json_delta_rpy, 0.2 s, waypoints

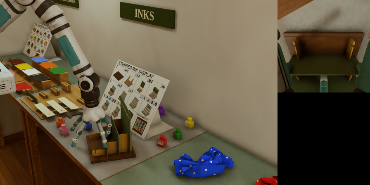R 404 -356 929, 5 -2 -100, 96 27 4, 153, tips 0 -119 127, 110 -36 130, 53 74 146, -25 35 148, -86 -28 145. Base. Camera -112 -1412 1617, 53 75 -38, 82 -57 0

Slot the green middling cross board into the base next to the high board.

{"arm": {"position": {"x": -0.3, "y": 0.6, "z": -0.8}, "rotation": {"roll": 0.1, "pitch": -0.4, "yaw": -0.1}, "grip": 0.97, "thumb": {"thumb_x": 0.0, "thumb_y": 0.2, "thumb_z": -0.8}, "index": {"index_x": 1.7, "index_y": -0.7, "index_z": -1.6}, "middle": {"middle_x": 0.0, "middle_y": -0.9, "middle_z": 2.0}, "ring": {"ring_x": -5.0, "ring_y": 6.0, "ring_z": 0.0}, "little": {"little_x": 3.0, "little_y": 0.0, "little_z": 2.0}}, "base": {"forward": 0.0, "left": 0.1, "turn_left": 0.0}}
